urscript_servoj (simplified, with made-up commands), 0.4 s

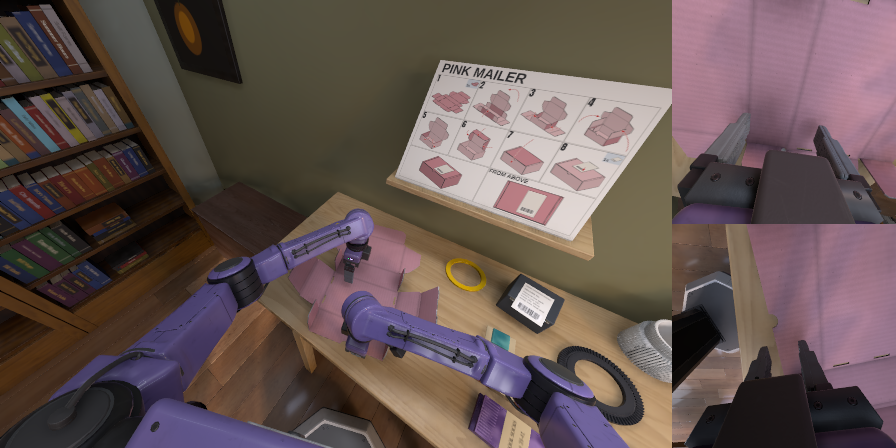R joints 48 21 100 113 -91 -122 45, 346 2 39, 7 -2 -100, 99 -15 7, 40. L joints 61 12 111 62 -86 -108 -18, 579 58 41, -1 1 -100, -99 15 1, 92. Torso joints 748. Base. Camera 129 18 706, 68 16 -71, 22 -98 0
right: servoj([0.8297, 0.3729, 1.7468, 1.9710, -1.5821, -2.1365, 0.7894])
right: rq_move(145)
left: servoj([1.0706, 0.2017, 1.9326, 1.0818, -1.5090, -1.8922, -0.3176])
left: rq_move(6)
set_torso([0.748])
set_base([0.000, 0.000, 0.0000])

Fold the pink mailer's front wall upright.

right: servoj([0.8177, 0.3736, 1.7446, 1.9673, -1.6080, -2.1208, 0.7701])
left: servoj([1.0621, 0.2000, 1.9277, 1.0758, -1.5316, -1.8664, -0.3312])
set_base([0.000, 0.000, 0.0003])
